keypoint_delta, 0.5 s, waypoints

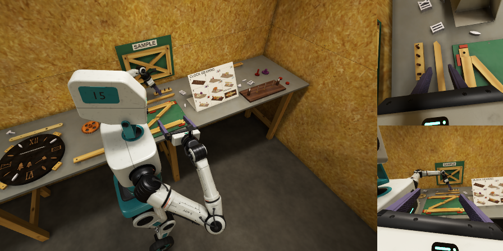R -99 676 669, -46 16 87, 88 21 42, 128. L -278 973 1312, 38 91 18, 45 -2 -89, 52. Base. Camera 1063, -2 73 68, 100 3 0

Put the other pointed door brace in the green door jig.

R500500500500500499499500499 L498528505499501501502499502 B500500500
